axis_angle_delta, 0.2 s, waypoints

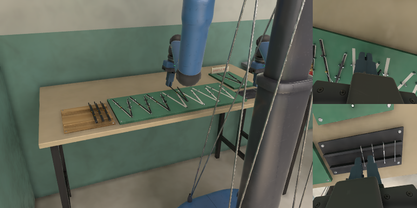R 325 -316 42, 0 0 -100, 0 -100 0, 13. L 492 127 46, 3 17 -98, 3 -98 -17, 3. Base. Camera -701 674 547, 84 -33 -43, -37 -93 0

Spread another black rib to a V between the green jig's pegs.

right position: 0.0 0.2 -0.7
left position: -0.3 0.5 -0.6; gripper: 0.0
base: 0.0 0.0 0.0
